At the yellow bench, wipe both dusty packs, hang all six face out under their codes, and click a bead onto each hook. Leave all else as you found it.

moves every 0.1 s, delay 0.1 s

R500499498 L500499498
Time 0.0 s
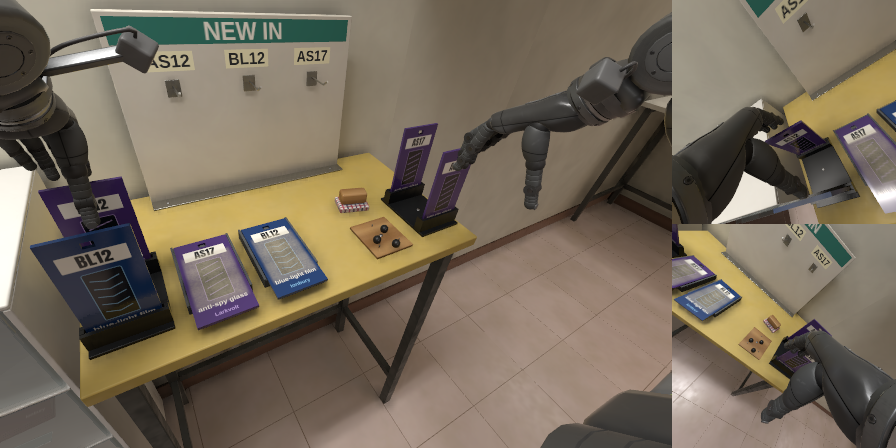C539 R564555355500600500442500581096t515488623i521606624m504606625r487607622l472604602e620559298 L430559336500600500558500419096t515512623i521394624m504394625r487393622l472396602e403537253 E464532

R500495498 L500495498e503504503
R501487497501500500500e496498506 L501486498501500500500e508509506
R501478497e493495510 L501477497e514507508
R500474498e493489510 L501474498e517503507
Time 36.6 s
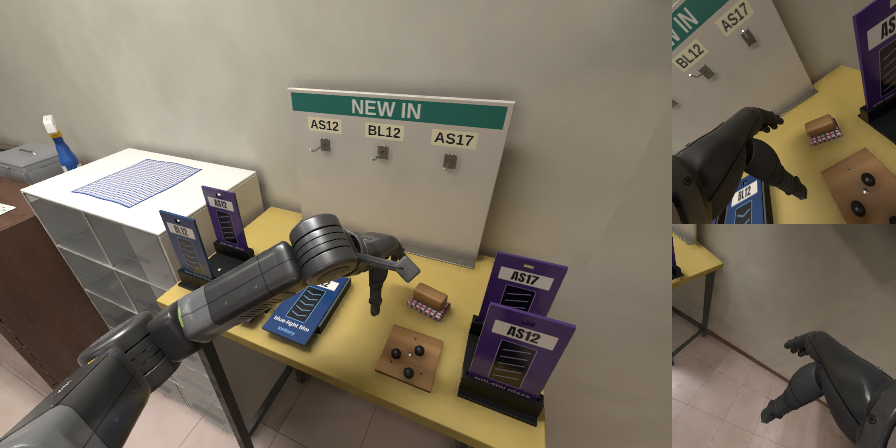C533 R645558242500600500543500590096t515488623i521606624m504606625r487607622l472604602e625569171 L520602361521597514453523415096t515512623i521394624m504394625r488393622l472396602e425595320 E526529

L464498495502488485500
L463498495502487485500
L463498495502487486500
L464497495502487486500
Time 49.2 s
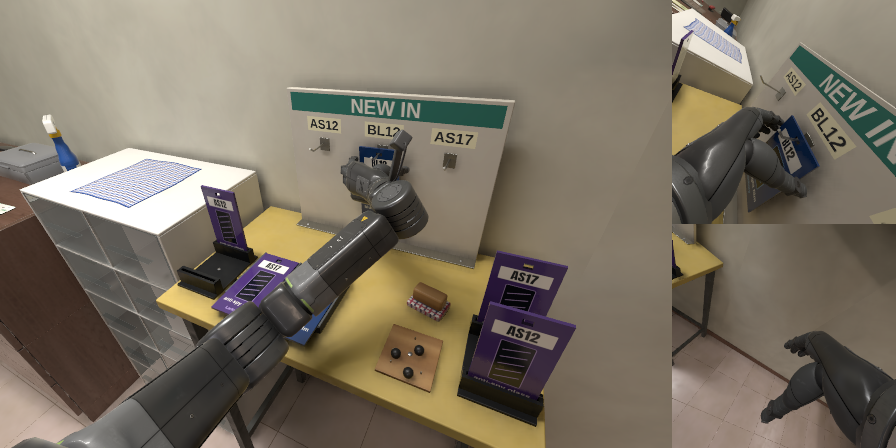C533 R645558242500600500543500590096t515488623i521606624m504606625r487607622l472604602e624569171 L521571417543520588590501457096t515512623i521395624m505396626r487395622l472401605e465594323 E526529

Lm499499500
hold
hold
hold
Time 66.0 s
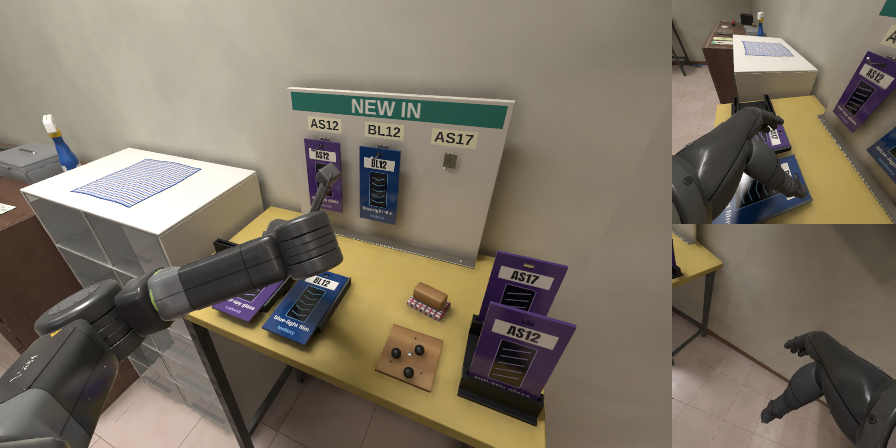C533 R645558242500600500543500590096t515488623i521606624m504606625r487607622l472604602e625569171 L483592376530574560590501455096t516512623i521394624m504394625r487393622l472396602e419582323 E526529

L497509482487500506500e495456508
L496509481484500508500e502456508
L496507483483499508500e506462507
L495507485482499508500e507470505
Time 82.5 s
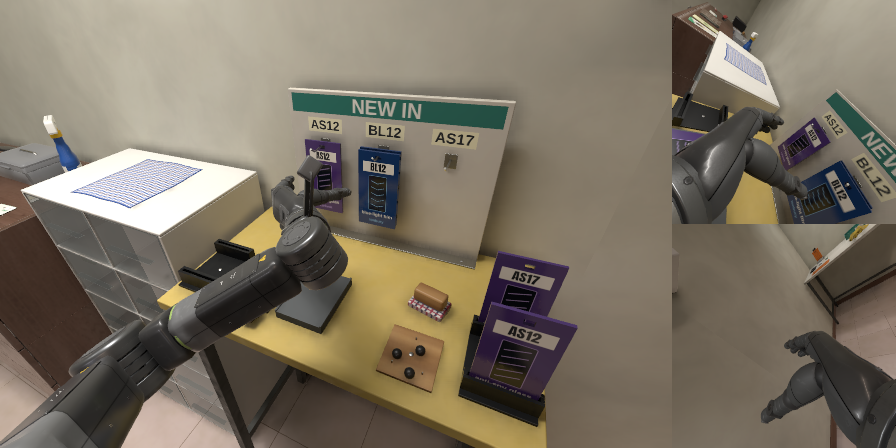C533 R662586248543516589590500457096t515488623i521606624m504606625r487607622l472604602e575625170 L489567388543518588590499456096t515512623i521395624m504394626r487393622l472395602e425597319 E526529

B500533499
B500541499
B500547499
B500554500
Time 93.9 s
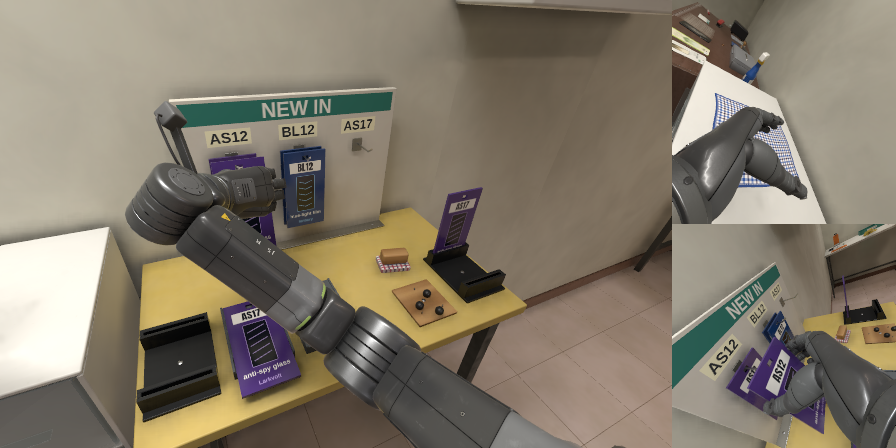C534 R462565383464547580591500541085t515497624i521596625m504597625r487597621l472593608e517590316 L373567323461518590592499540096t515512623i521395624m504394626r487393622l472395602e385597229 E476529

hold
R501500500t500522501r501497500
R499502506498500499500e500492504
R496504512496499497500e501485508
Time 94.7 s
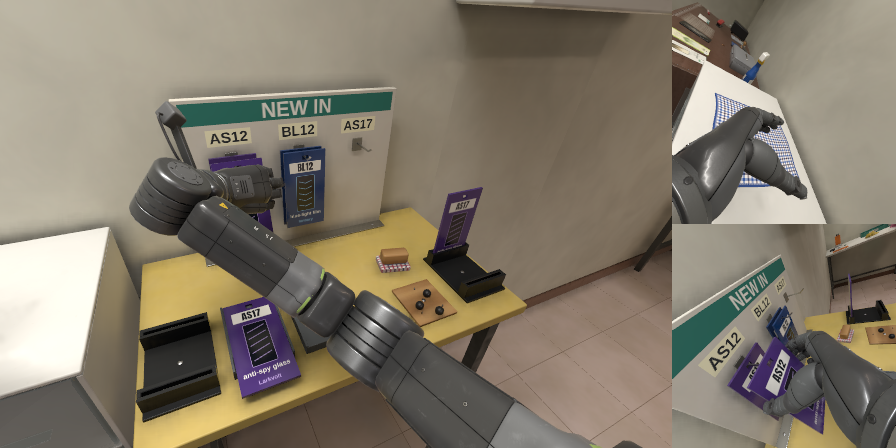C534 R460568389465551578591499542085t515497624i520596625m504597625r487597622l472593608e518585318 L373567323461518590592499540096t515512623i521395624m504394626r487393622l472395602e385597229 E476529

R498505507504500502500
R498506509506500503500
R497505511511499505500
R496504511515499507500
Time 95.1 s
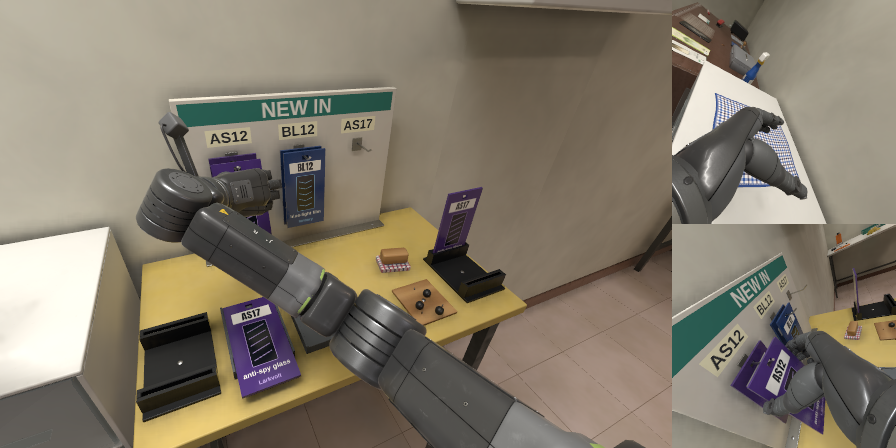C534 R458571393463545582591499542085t515497624i520596625m504597625r487597622l472593608e518585319 L373567323461518590592499540096t515512623i521395624m504394626r487393622l472395602e385597229 E476529

R496503511515500507500t499521501i501487502
R496503510513500506500
R498501506508500504500
hold
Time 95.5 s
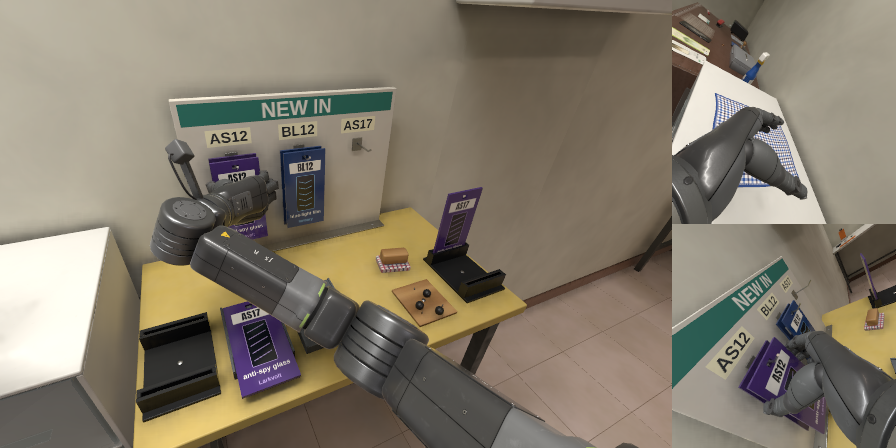C534 R456571398460524588591499542085t515497624i521596626m504597625r487597622l472593608e520588318 L373567323461518590592499540096t515512623i521395624m504394626r487393622l472395602e385597229 E476529

hold
hold
hold
Rt499516501i499490501m500495501r500497500
Rt500505500i500497500m500498500r500499500
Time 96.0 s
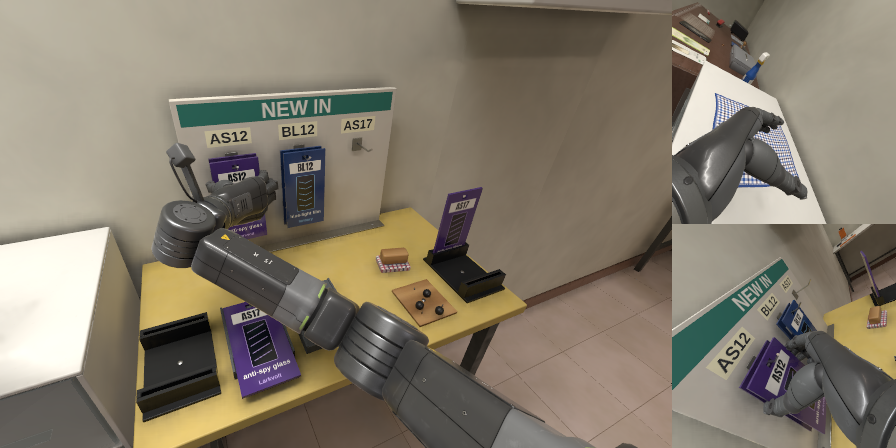C534 R456571398460523589591499542085t515497624i521596626m504597625r488597621l472593608e520589318 L373567323461518590592499540096t515512623i521395624m504394626r487393622l472395602e385597229 E476529

Rt500499500i500501500m500501500r500501500
Rt500499500i500502500r500502500l500502500
Rt500499501i500502501m500502500r500503500l500501500
Rt500499501i500502501m500503500r500503500l500502500
Rt500495500i500504500m500506500r500505500l500505498
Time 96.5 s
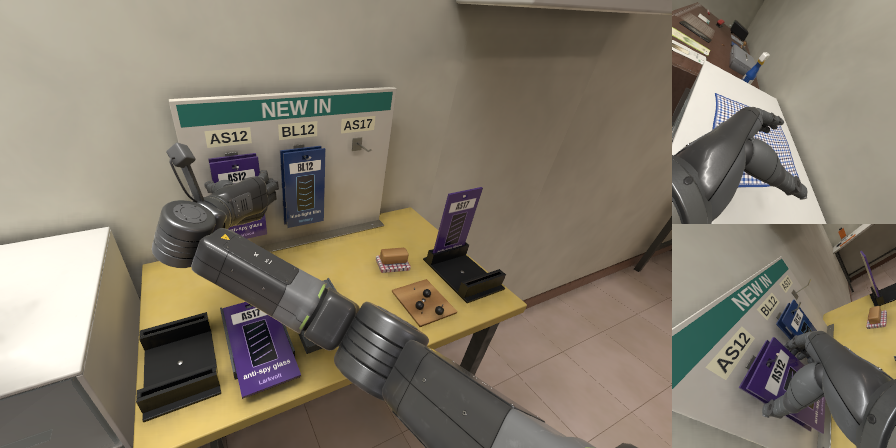C534 R456572398460523589591499542091t515494624i522600626m504599625r487600621l472594607e520589318 L373567323461518590592499540096t515512623i521395624m504394626r487393622l472395602e385597229 E476529

Rt500494498i500505498m500507500r500507500l500509495
Rr500505500l500509496
Rl500507496
hold
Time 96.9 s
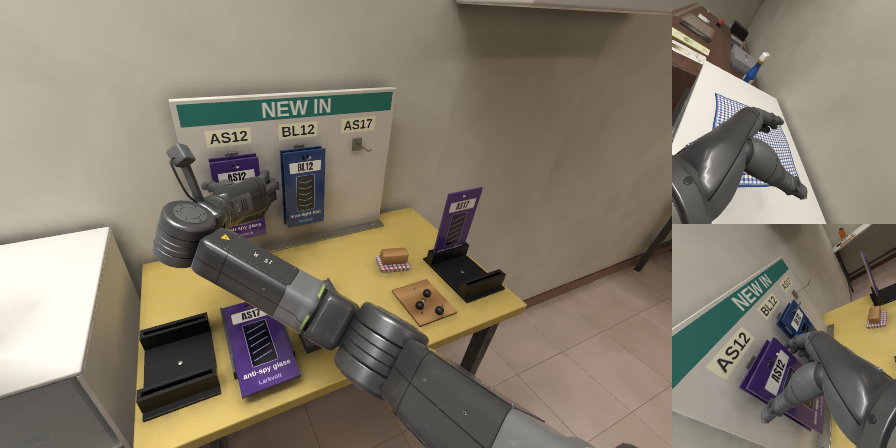C534 R456572398460523589591499542096t515488623i522605624m504606625r487607621l472602604e520589317 L373567323461518590592499540096t515512623i521395624m504394626r487393622l472395602e385597229 E476529

Rl500502499
hold
hold
hold
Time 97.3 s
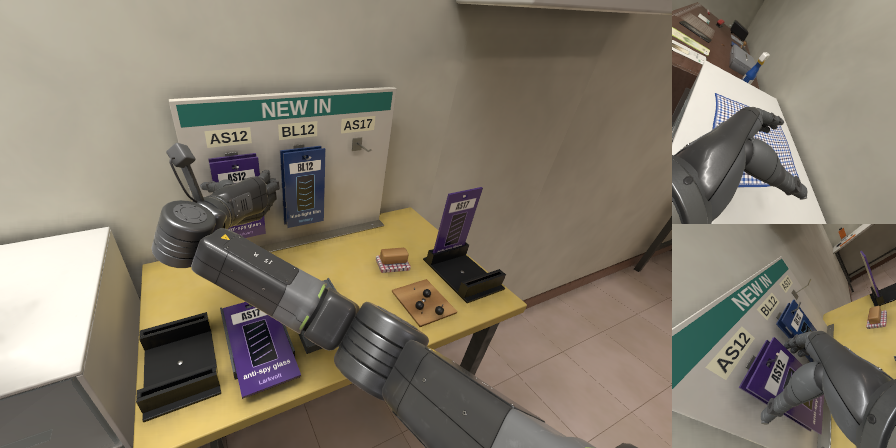C534 R456572398460523589591499542096t515487622i522605624m504606625r487607621l472605602e520589317 L373567323461518590592499540096t515512623i521395624m504394626r487393622l472395602e385597229 E476529

hold
hold
hold
hold
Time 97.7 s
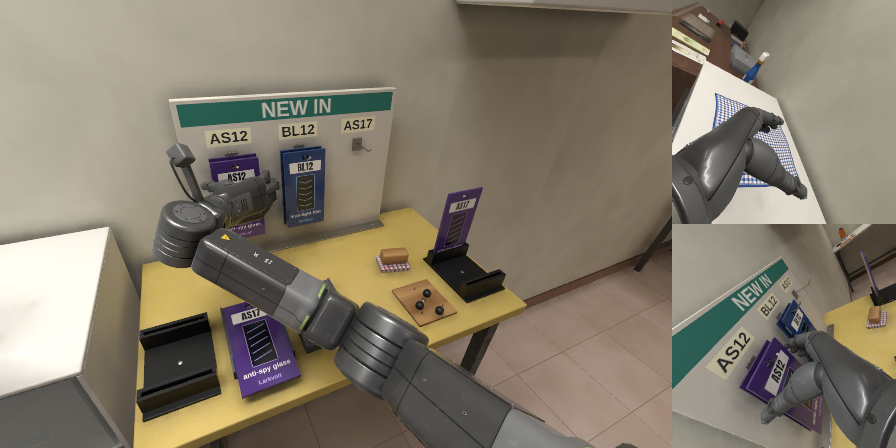C534 R456572398460523589591499542096t515487622i522605624m504606625r487607621l472605602e520589317 L373567323461518590592499540096t515512623i521395624m504394626r487393622l472395602e385597229 E476529

hold
R502499498
R504499494
R507499488
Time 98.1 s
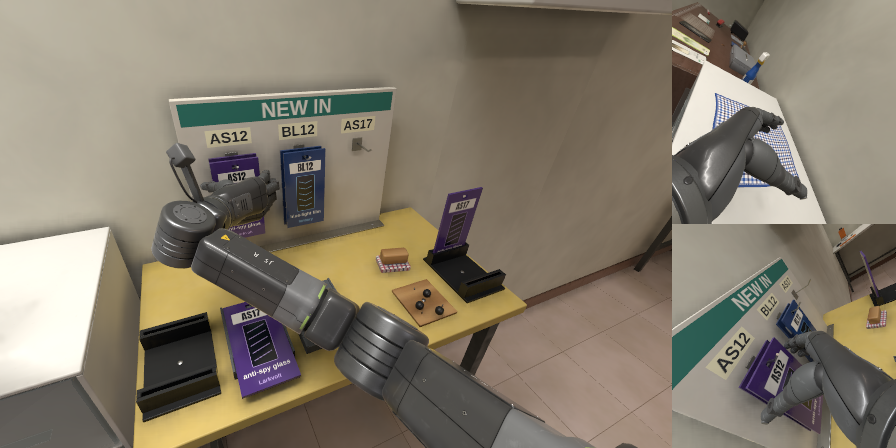C534 R456572397460523589591499542096t515487622i522605624m504606625r487607621l472605602e520589317 L373567323461518590592499540096t515512623i521395624m504394626r487393622l472395602e385597229 E476529

R512499476e513511500
R518501466e518516499
R525503463499500501500e522520497
R532504467497500503500e525521496
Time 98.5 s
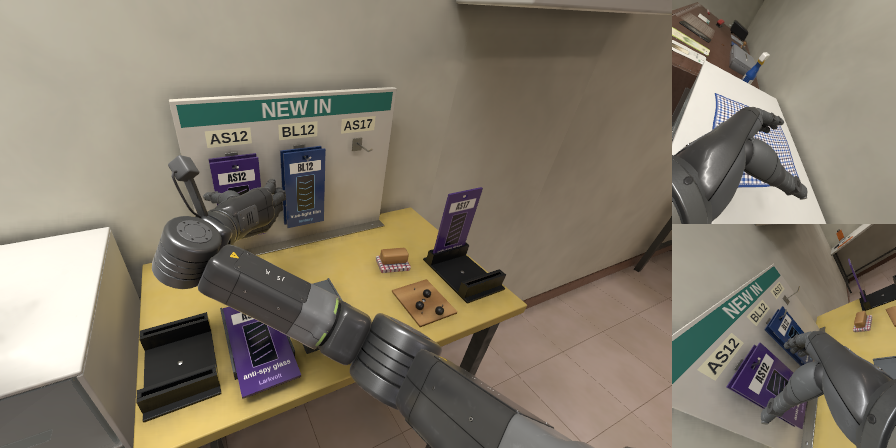C534 R460572389460523589591499542096t515487622i522605624m504606625r487607621l472605602e525594317 L373567323461518590592499540096t515512623i521395624m504394626r487393622l472395602e385597229 E476529

R543506479494500506500e531520497
R551508490491500509500
R556508496490501511500e532526488
R556507497491501511500e523531479
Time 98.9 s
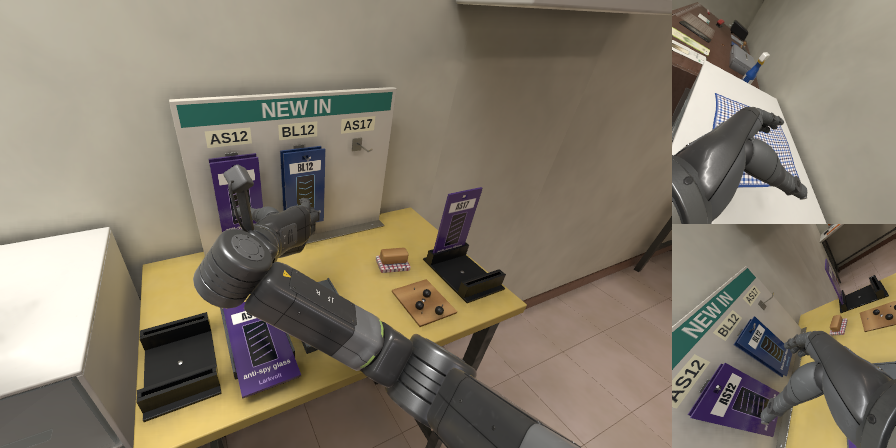C534 R479575379457528586590512542096t515487622i522605624m504606625r487607621l472605602e538603316 L373567323461518590592499540096t515512623i521395624m504394626r487393622l472395602e385597229 E476529

R557508496492501510500e524528479
R557507495494502509500e531520484
R556505494496502509500e536514487
R556503493498502508500e539512486
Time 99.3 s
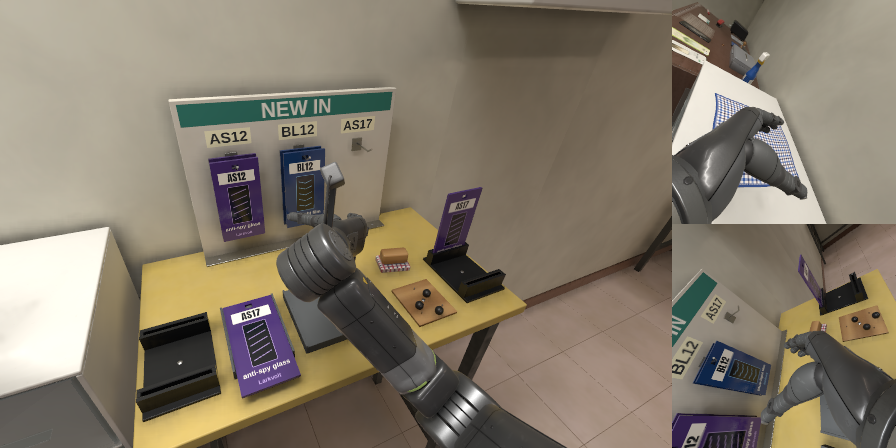C534 R502579377454530583588529538096t515487622i522605624m504606625r487607621l472605602e549613308 L372567323461518590592499540096t515512623i521395624m504394626r487393622l472395602e384597229 E476529

R556502491500502506500e541511483
R555500491502502504500e543509481
R556499493505502500500e547506478
R555498498507502497500e550503475
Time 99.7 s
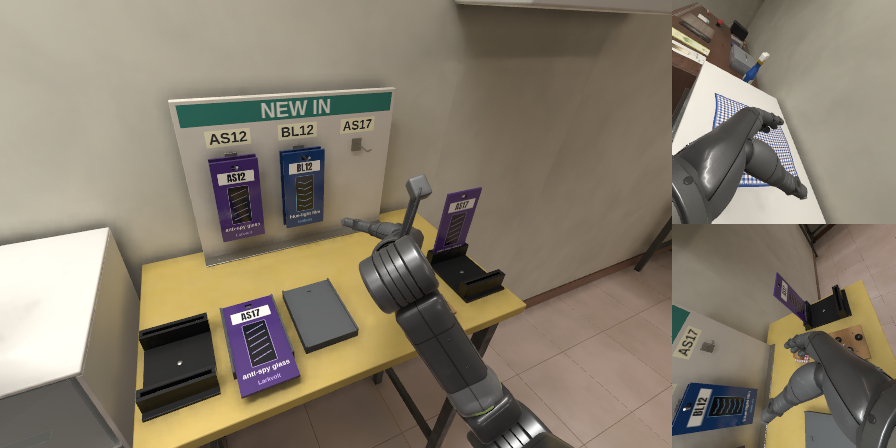C534 R525580374453526585586535537096t515487622i522605624m504606625r487607621l472605602e566618301 L372567323461518590592499540096t515512623i521395624m504394626r487393622l472395602e384597229 E476529

R555498505509502494500e552498473
R552500513509501492500e549494473
R550503519508501491500e544492474
R548505523507501491500e538490476
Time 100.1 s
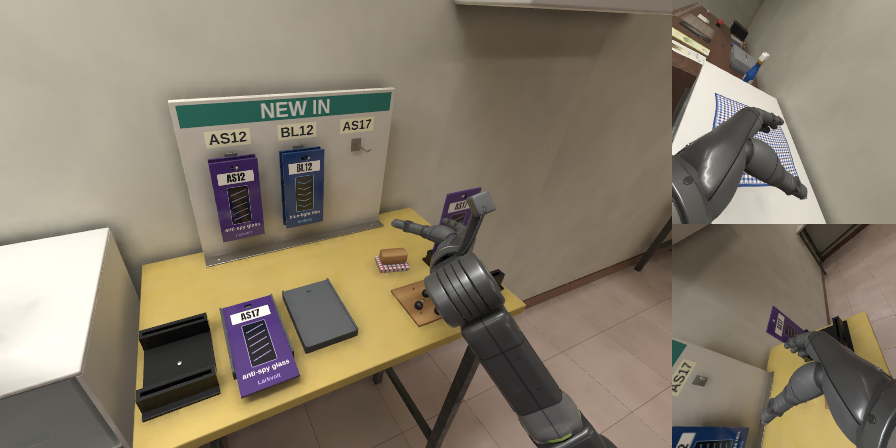C534 R547580378457520588589522539096t515487622i522605624m504606625r487607621l472605602e587618290 L372567323461518590592499540096t515512623i521395624m504394626r487393622l472395602e384597230 E476529

R547508525507501491500e532490478
R547511525506500491500e527490479
R548513524506500491500e523491480
R545512521505500492500e518492483
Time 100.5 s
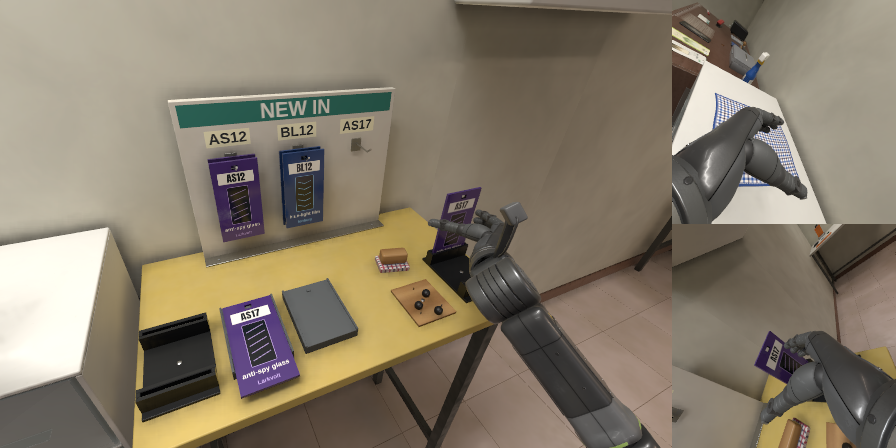C534 R567583389459517590591507540096t515487622i522605624m504606625r487607621l472605602e601613281 L372567323461518590592499540096t515512623i521395624m504394626r487393622l472395602e384597229 E476529

R529508512503500495500e510495490
hold
hold
hold
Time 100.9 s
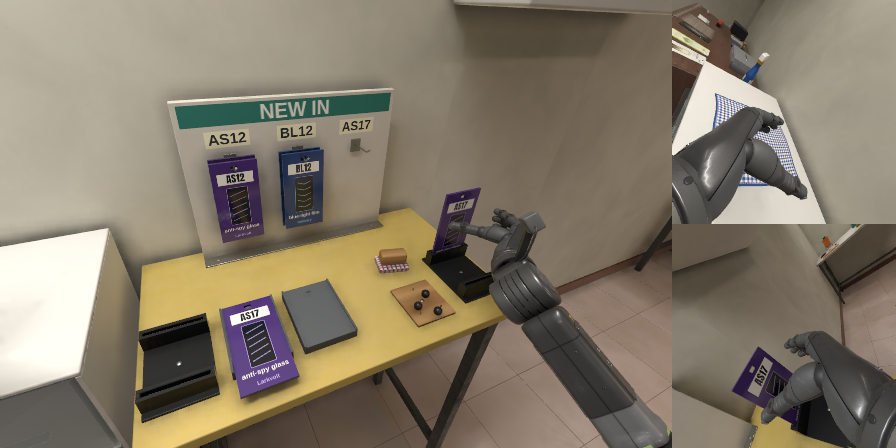C533 R577587393460516590591500541096t515487622i522605624m504607625r487607621l472605602e606611276 L372567323461518590592499540096t515512623i521395624m504394626r487393622l472395602e384597229 E476529

hold
hold
R498499499
R497499499
hold
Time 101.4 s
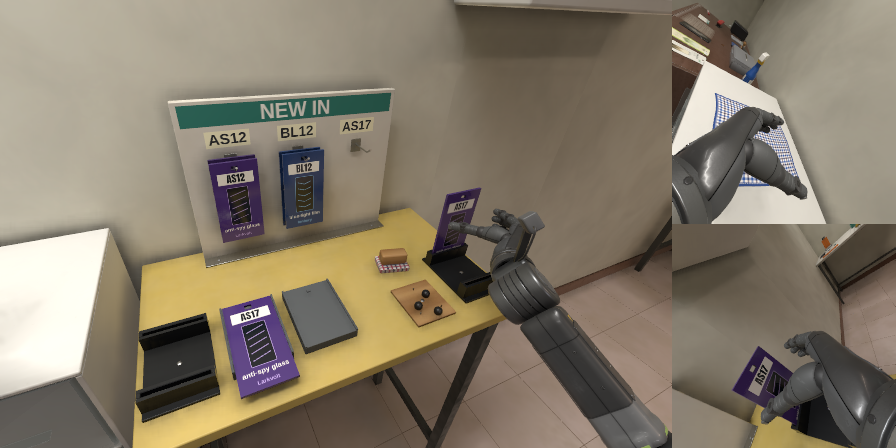C533 R577587393460516590591500541096t515487622i522605624m504607625r487607621l472605602e606611277 L372567323461518590592499540096t515512623i521395624m504394626r487393622l472395602e384597230 E476529

hold
hold
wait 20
R494499514
R488498527
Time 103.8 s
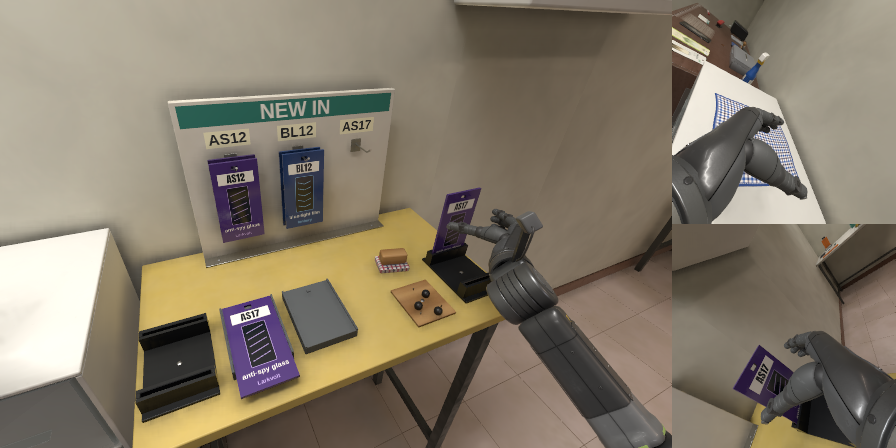C533 R576587394460516590591500541096t515487622i522605624m504607625r487607621l472605602e606611277 L372567323461518590592499540096t515512623i521395624m504394626r487393622l472395602e384597230 E476529

R487498528501500500500e487498526
R490499520e491498518
R495499509e495499509
Re498500503
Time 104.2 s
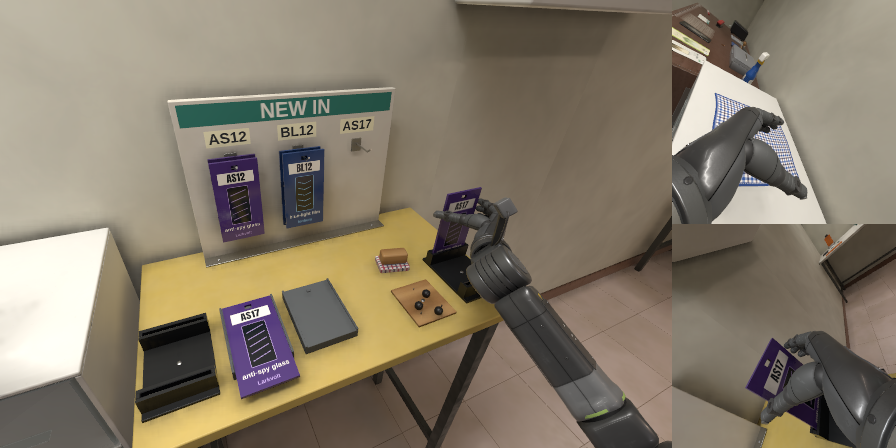C534 R572586404460515590591500541096t515487622i522605624m504607625r487607621l472605602e601611286 L372567323461518590592499540096t515512623i521395624m504394626r487393622l472395602e384597229 E476529

R500498498
hold
hold
hold
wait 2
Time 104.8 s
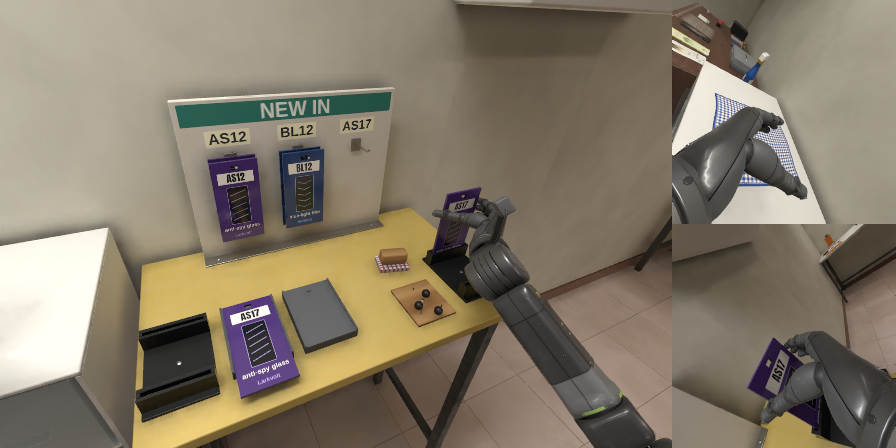C534 R571586404460515590591500541096t515487622i522605624m504607625r487607621l472605602e600611287 L372567323461518590592499540096t515512623i521395624m504394626r487393622l472395602e384597229 E476529

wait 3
Rt500506502i499496501m500498500r500498500l500498501
Rt500509502i499490501m500495500r500495500l500496502
Rm500495500r500495500
Ri500493500m500495500r500495500
Rt500498500i500500501m500495500r500495500
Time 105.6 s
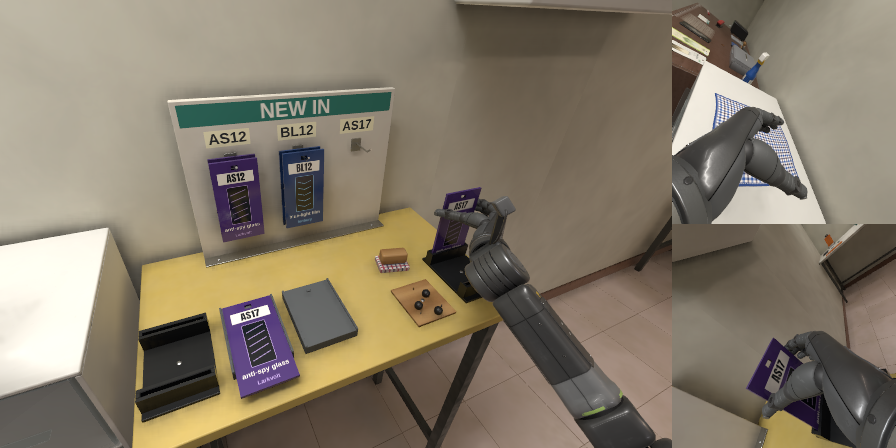C534 R571586404460515590591500541092t515493624i521598625m504602625r487602622l472601604e600611287 L372567323461518590592499540096t515512623i521395624m504394626r487393622l472395602e384597229 E476529

Rm500495500r500495500
Rm500495500r500495500l500503498
Rm500495500r500495500
Rt500503501i500499500m500499500
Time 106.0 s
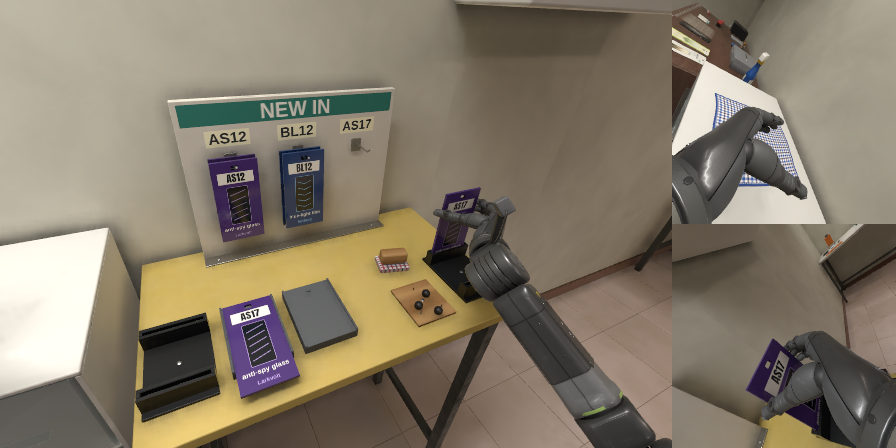C534 R571586404460515590591500541091t515491624i521598626m504596625r488596621l472602603e600611287 L372567323461518590592499540096t515512623i521395624m504394626r487393622l472395602e384597229 E476529

Rt500512503i500495501m500499501r500498500l501491505
Rt500520503i500491501m500497500r500498500
Rt500522503i500491501m500494500r500497501l500501500
Rt500519503i500491501m500493500r500495501l500501500
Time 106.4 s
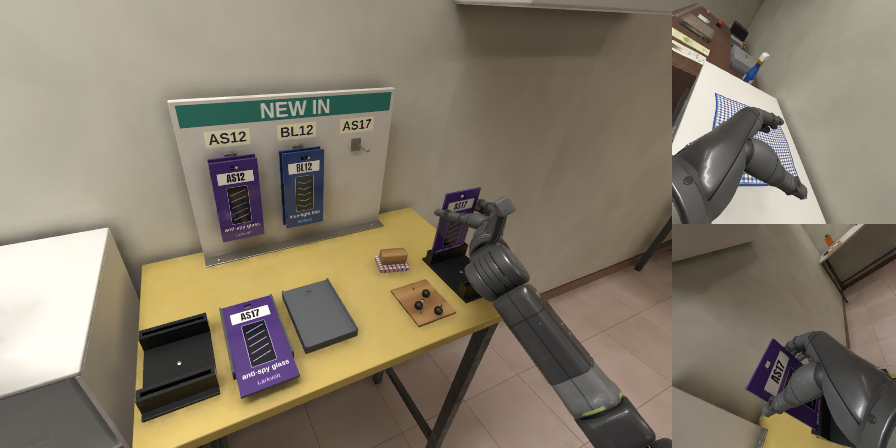C534 R571586404460515590591500541087t515495625i521596626m504597625r487596621l472596607e600611287 L372567323461518590592499540096t515512623i521395624m504394626r487393622l472395602e384597229 E476529

Ri500490501l500499500
Rr500496500l500499500
Rl500502499
Rl500497502
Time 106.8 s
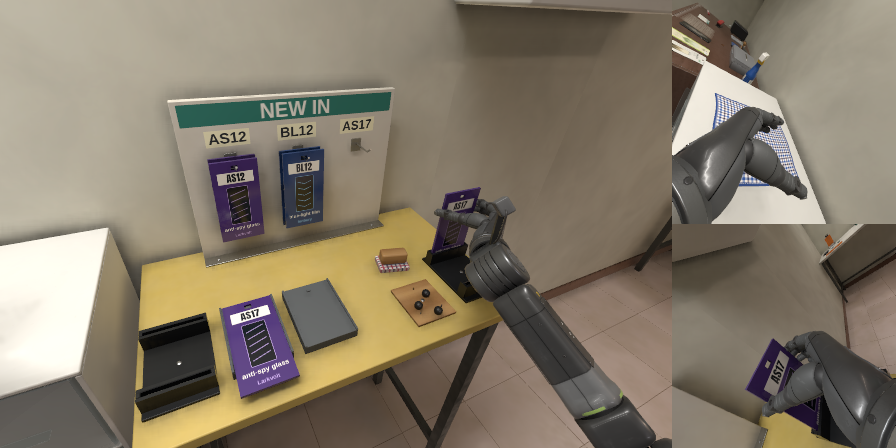C534 R571586404460515590591500541087t515494625i521596626m504596625r487596621l472597605e600611287 L372567323461518590592499540096t515512623i521395624m504394626r487393622l472395602e384597229 E476529

R500498499
Rr500495501l500502499
Rl500501500
hold
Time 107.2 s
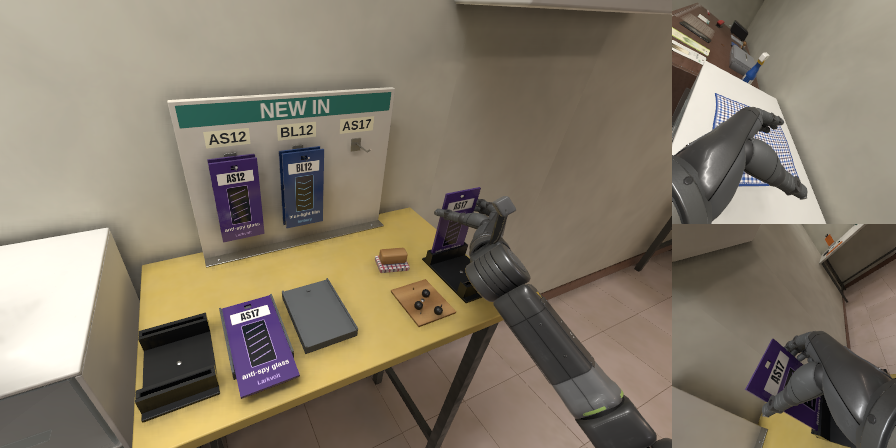C534 R572586404460515590591500541087t515494625i521595626m504596625r487596621l472597606e601611287 L372567323461518590592499540096t515512623i521395624m504394626r487393622l472395602e384597229 E476529

R500492499r501496500l500501499
R500483499
R497470499500500500500
R492462499499500500500l500496502e503483519
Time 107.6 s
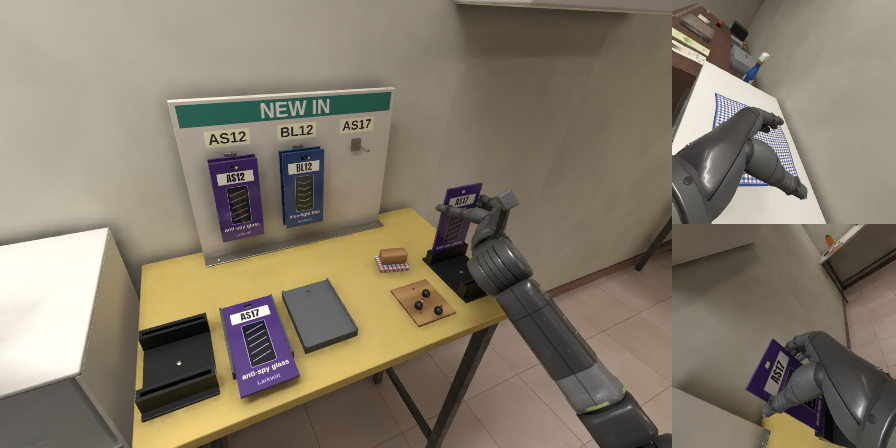C534 R572582404460515590591500541087t515494625i521595626m504596625r488596621l472598605e601610288 L372567323461518590592499540096t515512623i521395624m504394626r487393622l472395602e384597229 E476529

R477466500496500498500
R461478501492500496500
R451487502490500496500
R448488502490500495500e464491537
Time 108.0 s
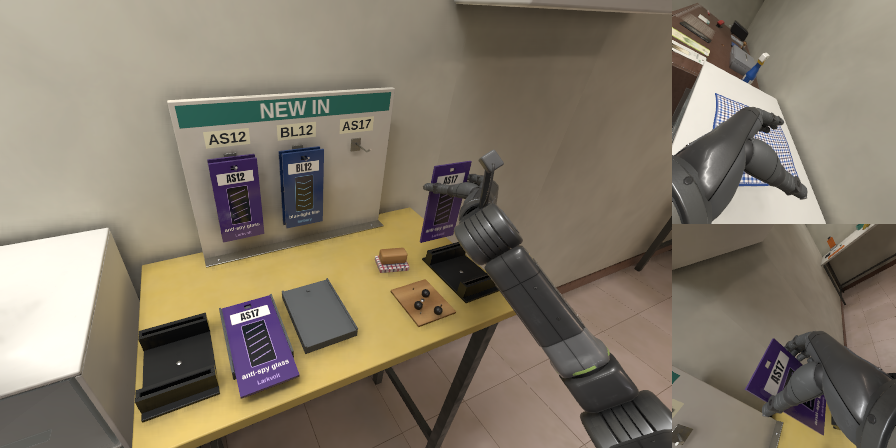C534 R560571405460524589591500541086t515494625i521595626m504596625r488595621l472594607e598604298 L372567323461518590592499540096t515512623i521395624m504394626r487393622l472395602e384597230 E476529

R448488502490500495500e461489535
R450487502490500495500e458487533
R450488503490499496500e455486531
R451489505491499496500e455484528
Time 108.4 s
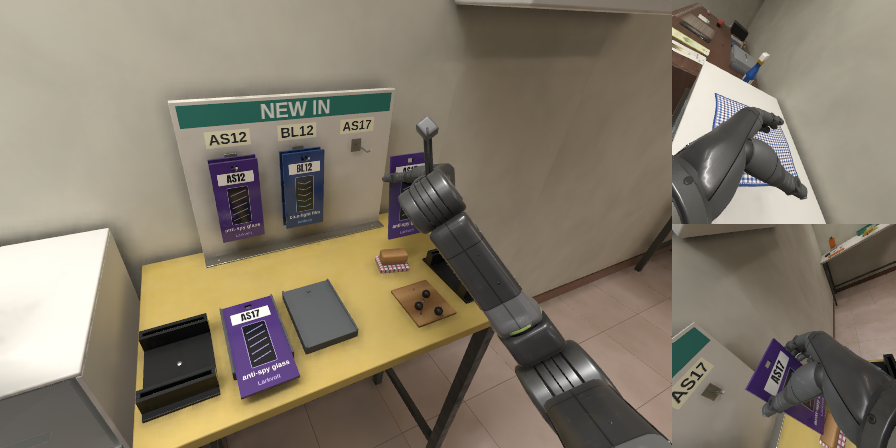C534 R539568406463539584591500540086t515494625i521595626m504596625r488595621l472594607e582600313 L372567323461518590592499540096t515512623i521395624m504394626r487393622l472395602e384597229 E476529

R464492511494499497500
R478495516
R491498513
R497499505
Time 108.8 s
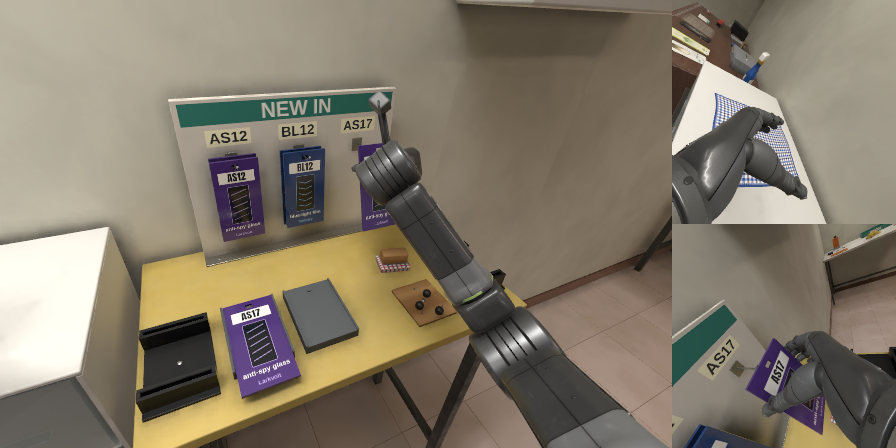C534 R526565411464547581591499541086t515494625i521595626m504596625r488595621l472594607e567594321 L372567323461518590592499540096t515512623i521395624m504394626r487393622l472395602e384597229 E476529

R501498500
hold
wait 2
R501499500500501500500
hold
